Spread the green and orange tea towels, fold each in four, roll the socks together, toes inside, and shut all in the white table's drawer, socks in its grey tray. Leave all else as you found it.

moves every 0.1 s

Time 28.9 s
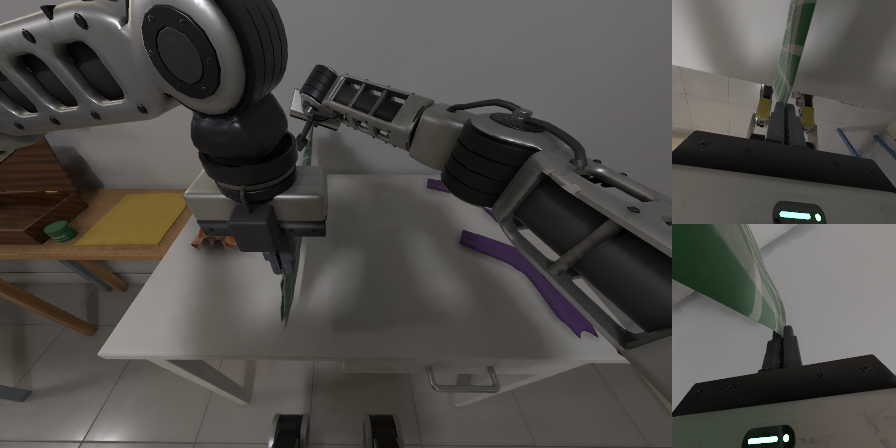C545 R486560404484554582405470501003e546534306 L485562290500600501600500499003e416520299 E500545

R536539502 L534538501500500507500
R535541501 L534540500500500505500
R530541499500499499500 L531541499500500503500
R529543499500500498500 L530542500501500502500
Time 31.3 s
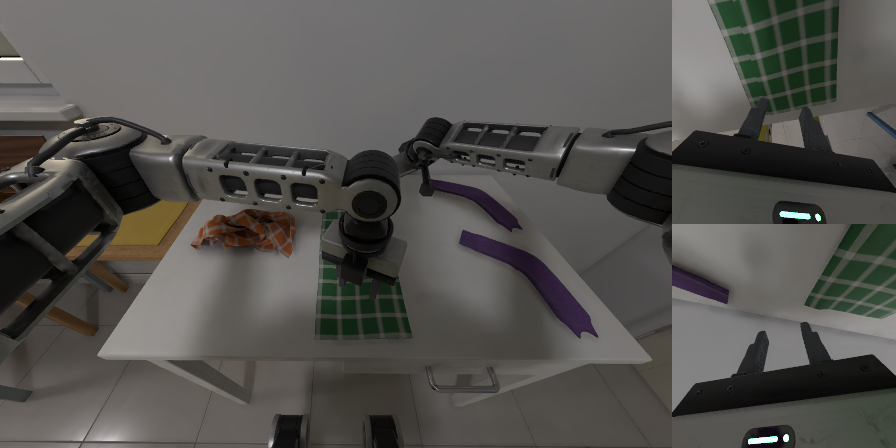C545 R549590390501577563410528466046e591533298 L508592301500600500589500455046e436535306 E500545

R516491480487484488500e511485493 L457492517500520500500
R516490480488483489500e511486493 L456492518500520501500
R517494479487482490500e511489492 L456494518500520501500
R515491481488483491500e509490493 L460492517500519501500
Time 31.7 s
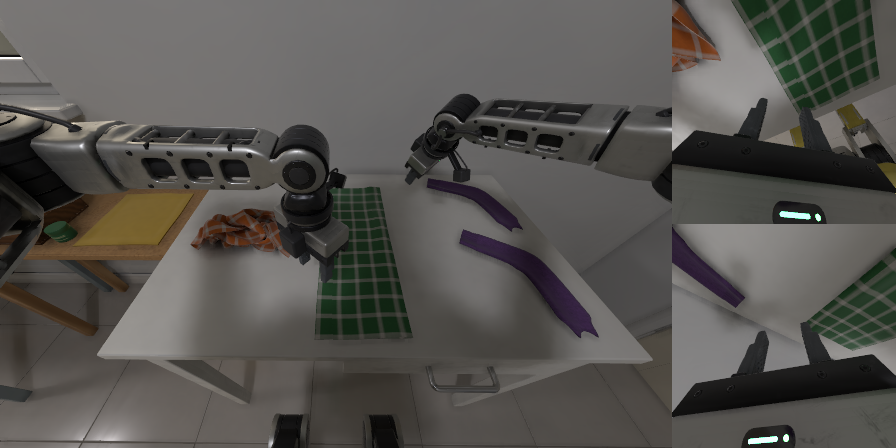C545 R556587381500588548427533440046e596528295 L489589309500600500572500430046e417532301 E500545

R509495488493490494500 L475495509500512500500
R503498496
R501501500499500500500 L500501501500501501500
hold
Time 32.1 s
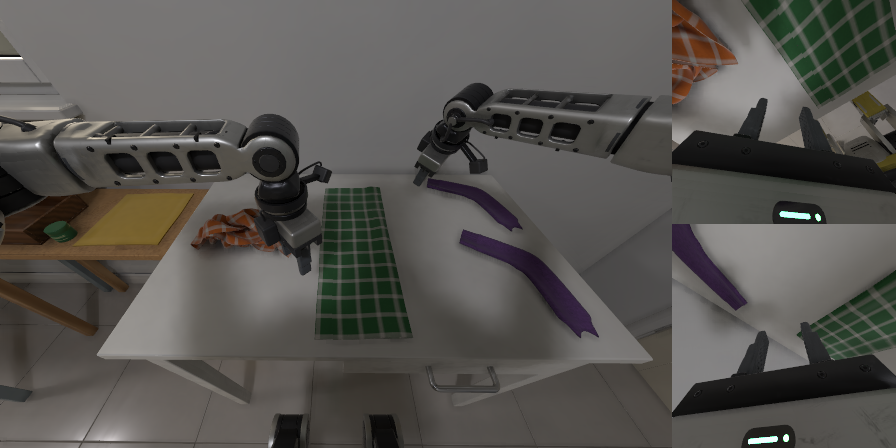C545 R559586378500591542435532431046e597527294 L483588311500600500563500423046e412532298 E500545

L500500500
R498501498499498500500 L501501502500501499500
R487509485495490500500 L508507517501509496500
R476517471490482500500 L515514533501518493500
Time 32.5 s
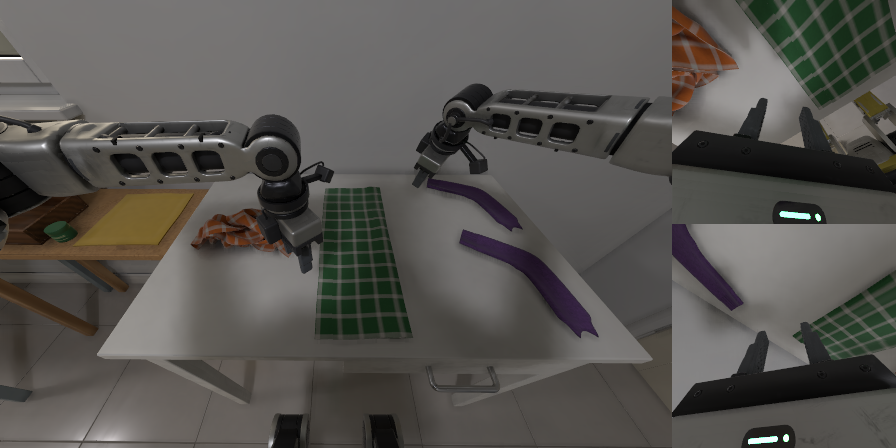C545 R556587375498592539439530426046e597528294 L484589314502600500559499419046e412533299 E500545

R470521464487477501500 L518518539501523492500
R469521463487476502500 L519518540502523491500
R469520463488476503500 L519517541503523491500
R469520463489476505500 L519517541504523491500
